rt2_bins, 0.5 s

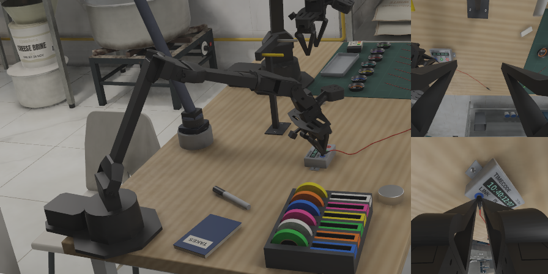R 406 -36 47, 21 29 -93, -80 60 1, 7. L 320 155 250, -2 1 -100, -6 100 1, 66. Camera 1030 -1489 844, -51 76 -42, 86 50 -14

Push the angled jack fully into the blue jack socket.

0 128 128 126 128 128 128 243 128 128 128 128 128 128 0
